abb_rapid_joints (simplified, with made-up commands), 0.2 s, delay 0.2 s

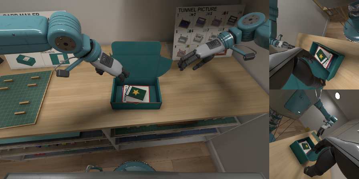R joints 94 51 -94 71 145 -74 -99, 522 -235 178, 7 31 -95, -25 93 28, 60, tips 15 9 124, 21 84 125, 4 84 126. L joints 105 42 -98 118 83 -54 -29, 464 92 189, 42 16 -89, 13 96 24, 69, tips 15 -4 124, 21 -89 126, 4 -89 126. Torso joints 293. Base. Head 0 54. Camera 146 0 538, 58 0 -81, 0 -100 0
T_ROB_R: MoveAbsJ [93.7,51.0,-94.3,71.2,144.6,-74.5,-98.6], v10, fine, tool0;
T_ROB_R: g_MoveTo 60.2;
T_ROB_R: Set_thumb [15.0,9.0,124.3];
T_ROB_R: Set_index [21.1,84.3,125.5];
T_ROB_R: Set_middle [4.5,84.1,125.7];
T_ROB_L: MoveAbsJ [105.0,41.5,-98.1,117.6,83.4,-54.5,-29.2], v10, fine, tool0;
T_ROB_L: g_MoveTo 69.3;
T_ROB_L: Set_thumb [15.3,-4.3,124.4];
T_ROB_L: Set_index [21.3,-88.5,125.6];
T_ROB_L: Set_middle [4.1,-88.6,125.6];
Set_torso [293.1];
Set_base [0.0,0.0,0.0];
Set_head [0.0,54.4];

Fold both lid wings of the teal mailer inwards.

T_ROB_R: MoveAbsJ [93.0,32.8,-90.8,38.8,144.4,-100.4,-118.9], v800, fine, tool0;
T_ROB_R: g_MoveTo 60.3;
T_ROB_R: Set_thumb [15.0,8.7,124.4];
T_ROB_R: Set_index [21.1,84.2,125.5];
T_ROB_R: Set_middle [4.5,84.1,125.8];
T_ROB_L: MoveAbsJ [104.5,42.3,-94.6,108.0,101.4,-62.5,-68.0], v200, fine, tool0;
T_ROB_L: g_MoveTo 69.7;
T_ROB_L: Set_thumb [14.8,-3.9,124.4];
T_ROB_L: Set_index [21.4,-89.1,125.9];
T_ROB_L: Set_middle [4.1,-88.8,125.7];
